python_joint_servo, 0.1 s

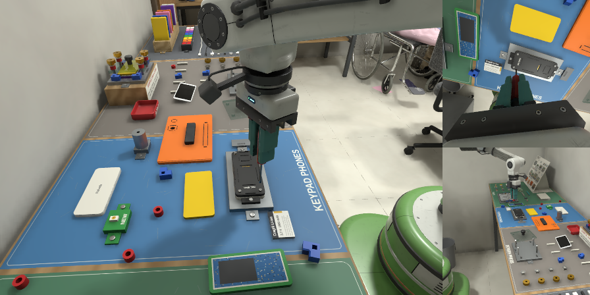R joints -83 83 115 126 -69 -75 104, 596 109 916, 0 0 -100, 48 -88 0, 15. Torso joints 502. Base. Camera 660 476 1208, 1 -79 -61, -100 1 -4
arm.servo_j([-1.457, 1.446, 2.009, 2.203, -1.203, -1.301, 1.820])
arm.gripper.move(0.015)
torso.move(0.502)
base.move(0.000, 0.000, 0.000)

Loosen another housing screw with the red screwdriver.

arm.servo_j([-1.474, 1.444, 2.004, 2.199, -1.203, -1.304, 2.283])
arm.gripper.move(0.000)
